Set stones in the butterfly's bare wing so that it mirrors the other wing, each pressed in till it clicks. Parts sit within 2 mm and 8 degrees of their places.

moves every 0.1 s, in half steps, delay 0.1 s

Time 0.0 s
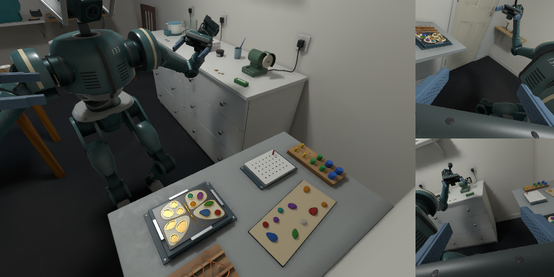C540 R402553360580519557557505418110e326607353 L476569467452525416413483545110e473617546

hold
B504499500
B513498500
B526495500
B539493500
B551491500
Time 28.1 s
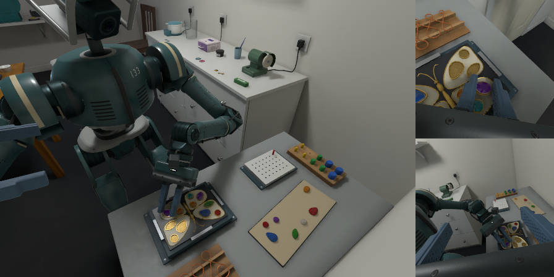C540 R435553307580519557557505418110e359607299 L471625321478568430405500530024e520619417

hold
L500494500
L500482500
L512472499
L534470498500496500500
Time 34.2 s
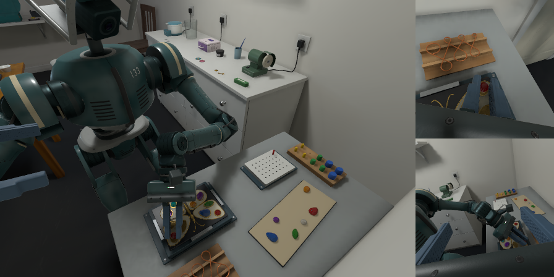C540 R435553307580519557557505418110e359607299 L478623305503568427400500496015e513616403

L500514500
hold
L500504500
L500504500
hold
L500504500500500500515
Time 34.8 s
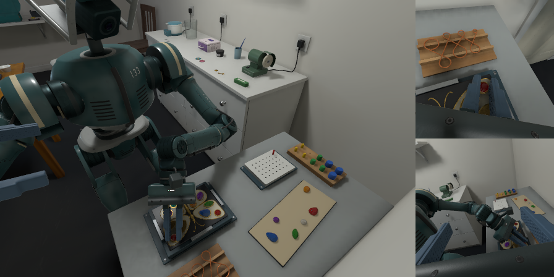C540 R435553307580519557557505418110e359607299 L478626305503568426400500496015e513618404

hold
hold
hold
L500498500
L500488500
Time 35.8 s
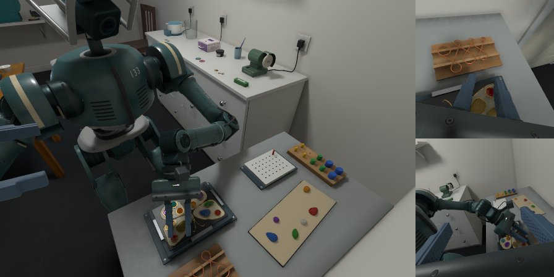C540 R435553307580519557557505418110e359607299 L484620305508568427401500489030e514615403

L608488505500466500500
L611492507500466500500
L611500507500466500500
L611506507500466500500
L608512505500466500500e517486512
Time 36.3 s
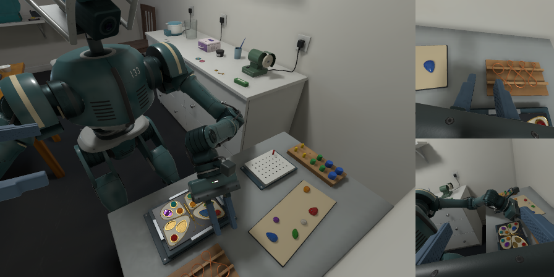C540 R435553307580519557557505418110e359607299 L512618307529568433408500460030e519612408

L609518508500466500500e519480511
L602526507501468498500e521474512
L590532506501472498500e518476508
L566532504500478500500e511486505
L542530504500486500500e506494505
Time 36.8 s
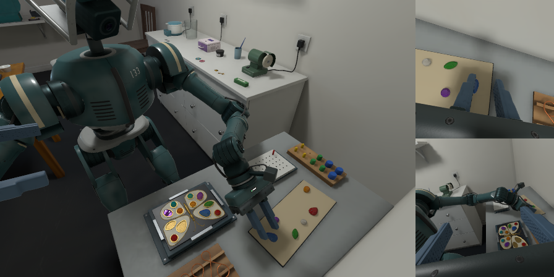C540 R435553307580519557557505418110e359607299 L538625308547568444423500437030e524607410

L519516502e503496503
L506506501e502496501
hold
hold
L496510498500498500495
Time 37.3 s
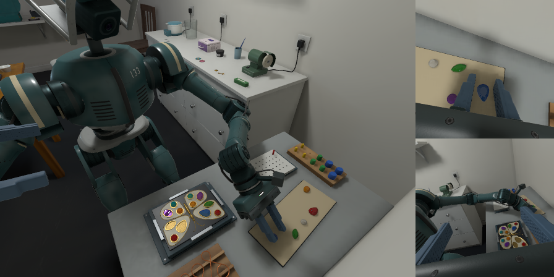C540 R435553307580519557557505418110e359607299 L542628308549568446425500433030e525606411

L497520497e500500500
L497524497499498502500e504494502
L502514501e506492505
L499508502e503496503
hold
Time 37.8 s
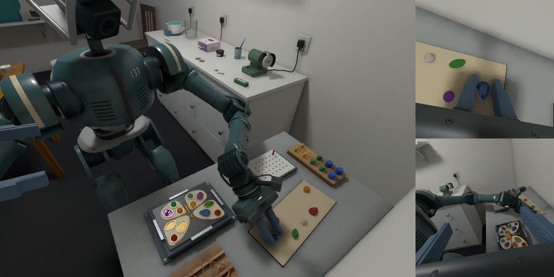C540 R435553307580519557557505418110e359607299 L541632308549568446426500432025e525605411

hold
hold
L500500500500500500491
hold
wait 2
L500494500500500500493
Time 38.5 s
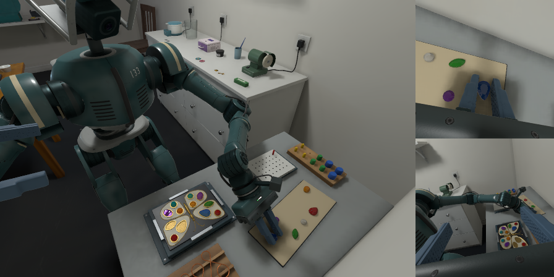C540 R435553307580519557557505418110e359607299 L541632308549568446426500432021e525605411

L500482500500500500504
L491468500500506500500
L473458501500518500500
L448458503501534498500
L424462503501550498500
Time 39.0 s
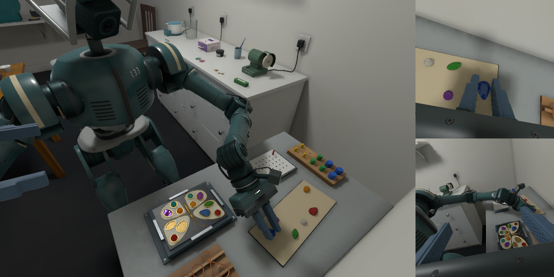C540 R435553307580519557557505418110e359607299 L538625308545568442421500439020e526603412

L408468504502560501500
L401476505502566501500
L399486505502566501500
L399492505500566500500
L401498505501566503500
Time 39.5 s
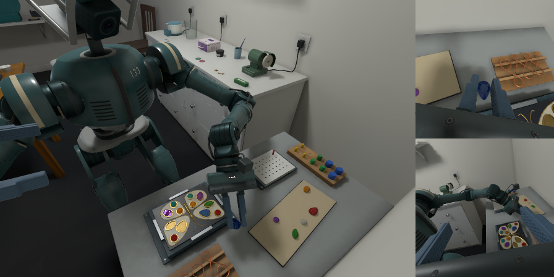C540 R435553307580519557557505418110e359607299 L513618309508568428401501489020e530601418

L400502507501564503500
L402508508502564501500
L402514508500564500500
L416518506500558500500
L436522506500544500500
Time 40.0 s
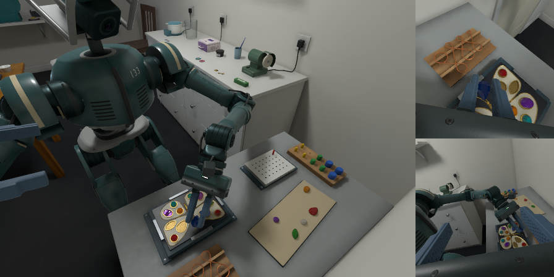C540 R435553307580519557557505418110e359607299 L488620311467568435411500545020e529601416

L459518503500526500500
L481510502500512500500
hold
hold
hold
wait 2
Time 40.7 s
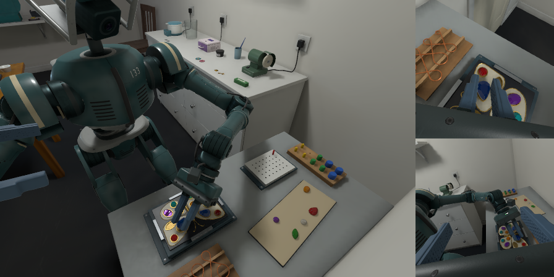C540 R435553307580519557557505418110e359607299 L481623312457568441420500559020e527603413

hold
L502502501
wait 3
L499504497500498500500
L497508497500496500500
L497510497500496500500
L498510499
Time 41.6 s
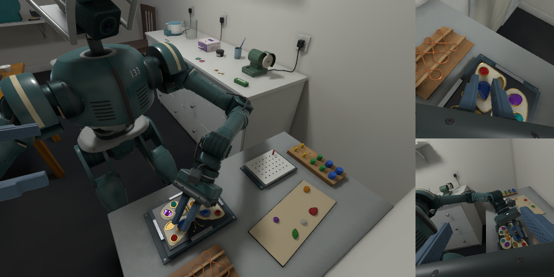C540 R435553307580519557557505418110e359607299 L481624312458568440419500558020e527603413

L500508500
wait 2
L500500500
L500500500500500500510
L500500500500500500504
L500498500
L500488500
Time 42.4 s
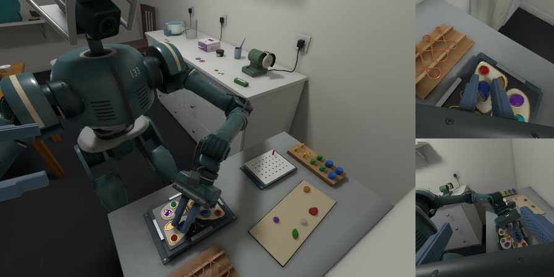C540 R435553307580519557557505418110e359607299 L480625311458568440418500558020e527604414

L503476499
L520472500500498500500
L544474500500494500500
L573478498500490500500
L594482497499490502500
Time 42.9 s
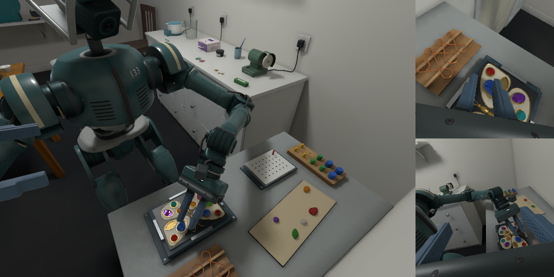C540 R435553307580519557557505418110e359607299 L487619311460568439417500555024e528602414

L606488498497488501500
L608494499497488501500
L608498499497488501500
L610502500499488502500
L610506500498486499500
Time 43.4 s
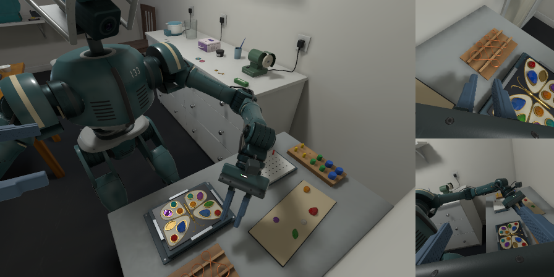C540 R435553307580519557557505418110e359607299 L514617311465566434411500546024e531599420

L608510499498486499500
L606514498497486501500
L606518498497488501500
L600526497498488499500
L587532498498490499500
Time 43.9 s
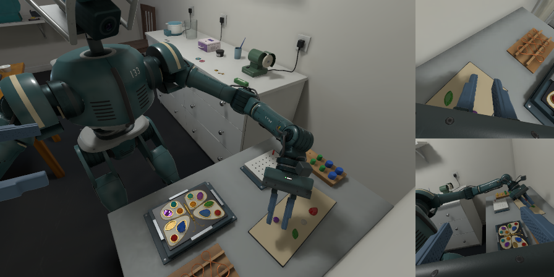C540 R435553307580519557557505418110e359607299 L542621311473565429407500536024e532598420

L564534499500492500500
L542528499500494500500
L520516500
hold
hold
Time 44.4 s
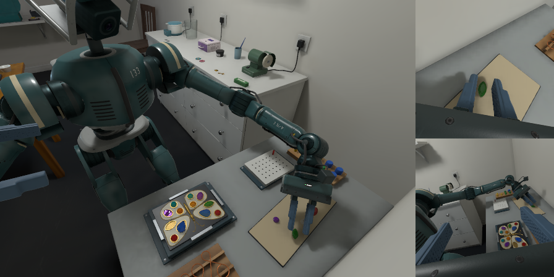C540 R435553307580519557557505418110e359607299 L555627310476564427405500531024e530598415

hold
hold
L499510497500496500494
L499518497498494499500
L499520497
L500514500
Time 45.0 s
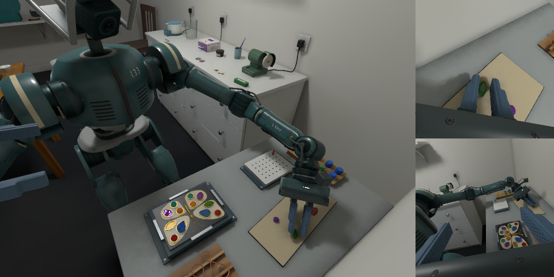C540 R435553307580519557557505418110e359607299 L554630310479564426404500528018e530599416

L500508500
hold
hold
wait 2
L500500500500500500491
hold
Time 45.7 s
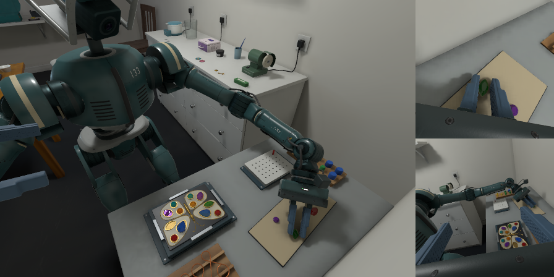C540 R435553307580519557557505418110e359607299 L554631310479564426404501528018e530600416

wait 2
L500498500500500500494
L500488500
L496476500
L480466500502504501504
L458462501500508500500
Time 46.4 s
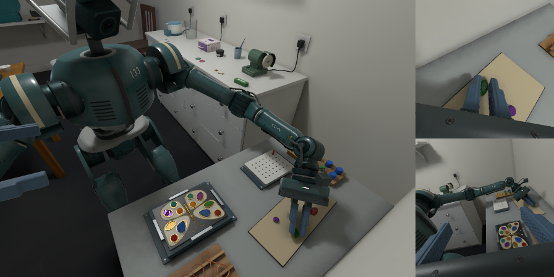C540 R435553307580519557557505418110e359607299 L554629310479564426404500528014e530599416

L428462503500512500500
L403466504499516502500
L388472504501520503500
L384480504502522501500
L382486503500522500500
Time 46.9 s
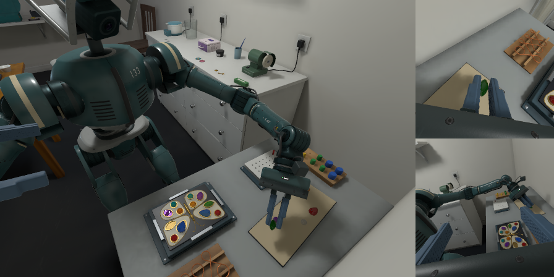C540 R435553307580519557557505418110e359607299 L535620311470564429408500539014e532598421

L384490504499520502500
L384496504499520502500
L382498503500522500500
L381502505500522500500
L383506506500520500500
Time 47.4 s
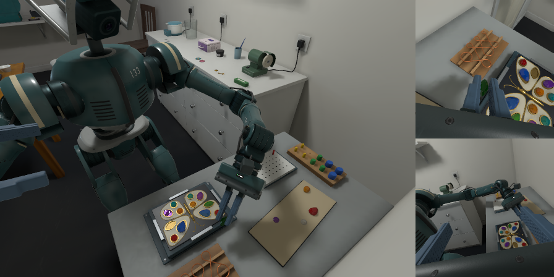C540 R435553307580519557557505418110e359607299 L504617312458564436417500556014e531601419

L388510504499520502500
L397516504502518501500
L420518503502514501500
L444516503500510500500
L473510501
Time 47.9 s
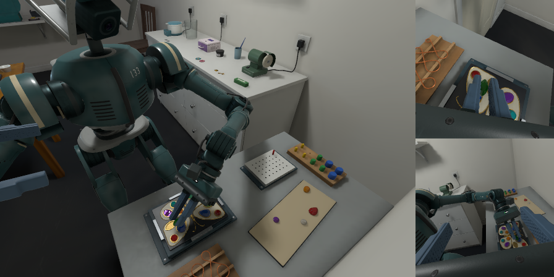C540 R435553307580519557557505418110e359607299 L477621313448565445427500568014e527604413

hold
hold
hold
L502508501
L502516501
L502520501
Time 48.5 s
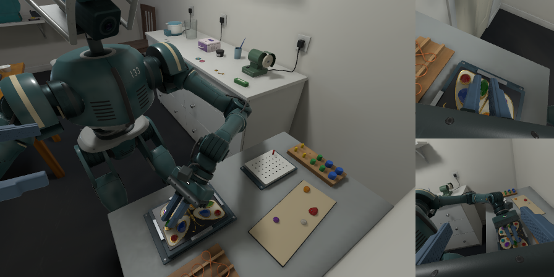C540 R435553307580519557557505418110e359607299 L473622313446564445428500570014e526605412

L500516500
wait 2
L500502500500500500500
hold
L500504500500500500510
L500504500500500500503
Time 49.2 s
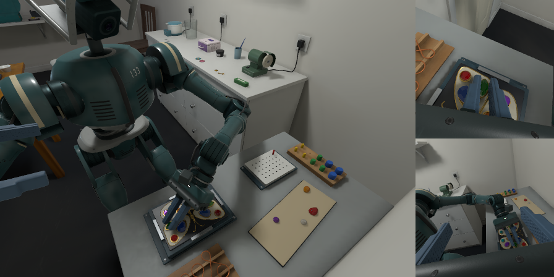C540 R435553307580519557557505418110e359607299 L473625313446564445428500570014e525606413

L500500500
L500490500
L500480500503500497500
L500478500511500490500
L500486500521500479500
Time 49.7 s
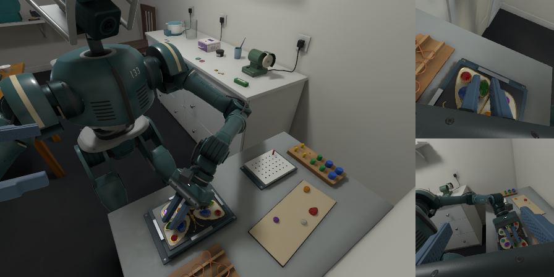C540 R435553307580519557557505418110e359607299 L474623313447565445428500570017e526605412

L503490499532500468500
L504494502539500463500
L507496503541500459500
L506500505541498459500
L506502505541498459500
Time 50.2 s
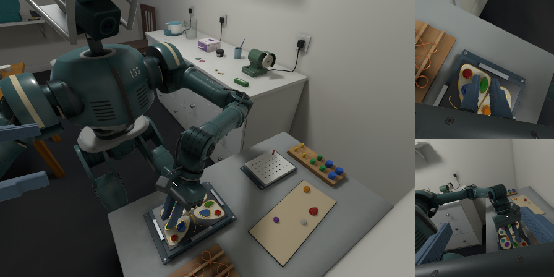C540 R435553307580519557557505418110e359607299 L474621314467589467429500570017e522590398

L505504504540500461500
L505504502535500467500
L504502502525500474500
L502502501514500484500
L500500500
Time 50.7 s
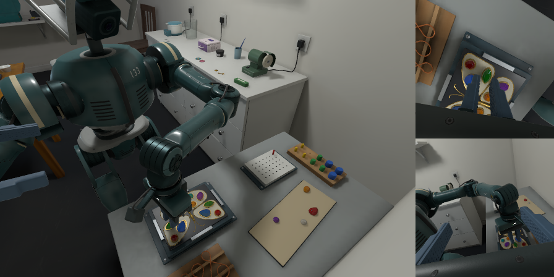C540 R435553307580519557557505418110e359607299 L475622314497600498428500570017e509577382

hold
hold
L496504500499500502483
L493510501
L493512501
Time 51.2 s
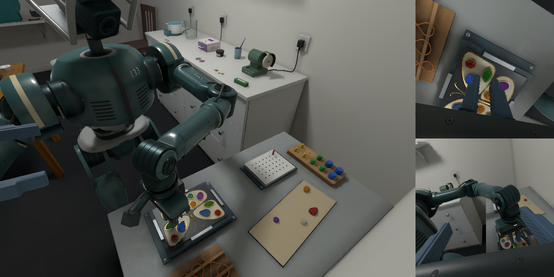C540 R435553307580519557557505418110e359607299 L475622315500600500428500570016e507576381

L497512501
L498518499
L500526500
L500530500
L500536500
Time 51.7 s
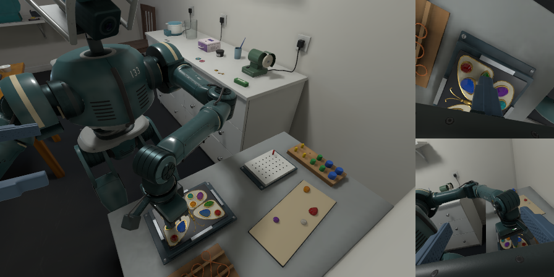C540 R435553307580519557557505418110e359607299 L474625315500600500428500570000e507578381

L500538500
hold
hold
hold
L500522500
L500508500
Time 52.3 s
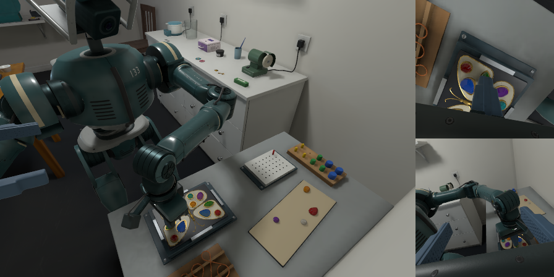C540 R434553307580519557557505418110e359607299 L474625315500600499428501570000e508578382

L502496496
L504484491
L513482471
L519490454
L516502459
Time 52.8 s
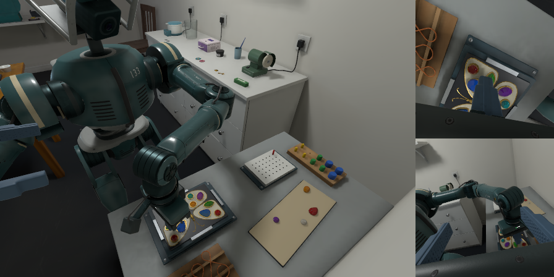C540 R435553307580519557557505418110e359607299 L476623311499600500428500570000e506577380

L508512477
L503520493
L500526500
L500528500
L502534501
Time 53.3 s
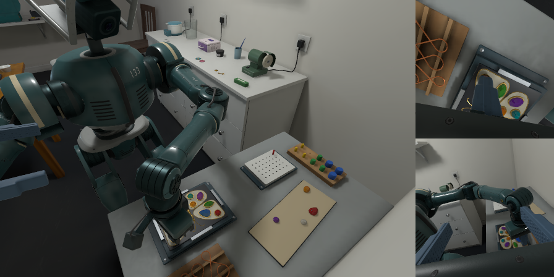C540 R435553307580519557557505418110e359607299 L477626306499600499428500570000e501577377

L502536501
hold
hold
L502522501
L502508501
L503494503
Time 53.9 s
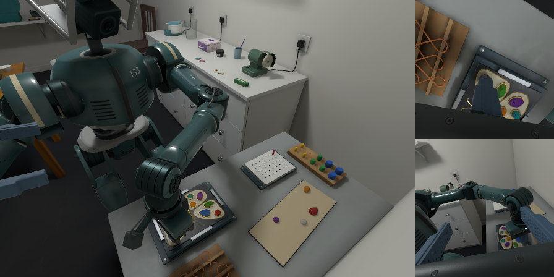C540 R435553307580519557557505418110e359607299 L477626306499600499429500570000e501577377

L505484509500498500500
L514482528
L520492542
L520504538
L509512519
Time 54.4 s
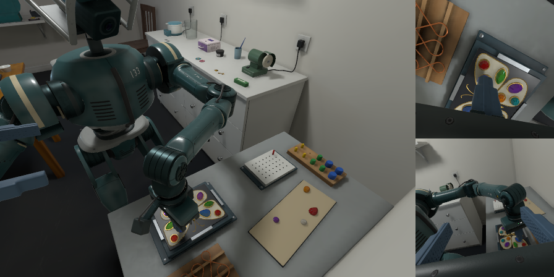C540 R435553307580519557557505418110e359607299 L480623312500600499428500569000e507576381

L502520505
L500526500
L500530500
L500540500
L500542500
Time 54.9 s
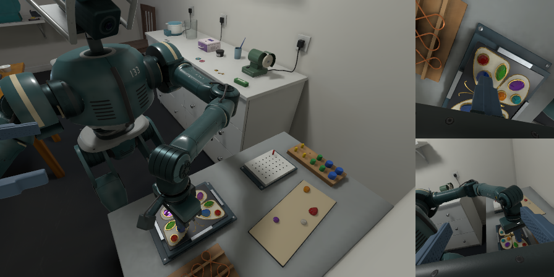C540 R434553307580519557557505418110e359607299 L481625314500600498428501569000e510578383

hold
hold
L502528501
L502514501
L500500504
L499490513
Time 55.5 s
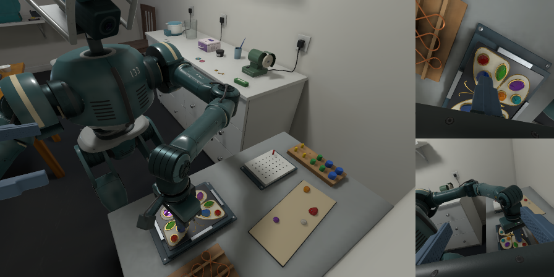C540 R435553307580519557557505418110e359607299 L481625314500600498428501569000e510577383

L493486539
L488490560
L489504552
L494512528
L496520509
